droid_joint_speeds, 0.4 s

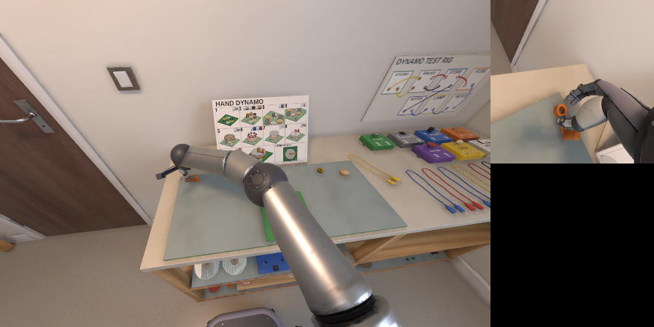R joints 102 -11 59 48 97 45 -136, 618 174 40, -1 -1 -100, 93 36 -1, 32, tips 13 17 105, 20 61 106, 5 62 105, -9 34 55. Torso joints 667. Base. Camera 133 -11 544, 72 -9 -69, -13 -99 0

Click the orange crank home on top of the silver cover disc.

[-0.01, 0.00, -0.01, 0.00, -0.01, -0.02, 0.00, 0.61, 0.000, 0.000, 0.000, 0.000, 0.000, 0.000, 0.000, 0.000, 0.000, 0.000, 0.000, 0.000, 0.000, 0.000, 0.000, 0.000]
